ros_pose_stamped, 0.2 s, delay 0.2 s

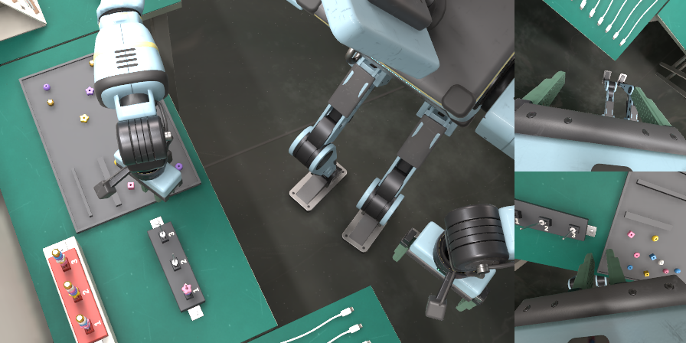R 567 -190 906, 1 0 -100, 5 -100 0, 21. L 426 284 1056, 0 0 -100, 0 -100 0, 110. Base. Camera 833 216 2099, -32 -22 -92, -64 76 4
right_pose: {position: {x: 0.5671, y: -0.1903, z: 0.9063}, orientation: {x: 1.000, y: 0.025, z: 0.006, w: 0.000}}
right_gripper: {position: 0.0211}
left_pose: {position: {x: 0.4261, y: 0.2839, z: 1.0557}, orientation: {x: 1.000, y: 0.000, z: 0.000, w: 0.000}}
left_gripper: {position: 0.1100}
base: {forward: 0.0000, left: 0.0000, turn_left: 0.000}

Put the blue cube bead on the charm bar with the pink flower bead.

right_pose: {position: {x: 0.5245, y: -0.2676, z: 0.8751}, orientation: {x: 0.986, y: 0.164, z: 0.002, w: 0.000}}
left_pose: {position: {x: 0.4261, y: 0.2840, z: 1.0558}, orientation: {x: 1.000, y: 0.000, z: 0.000, w: 0.000}}
base: {forward: 0.0000, left: -0.0001, turn_left: 0.000}
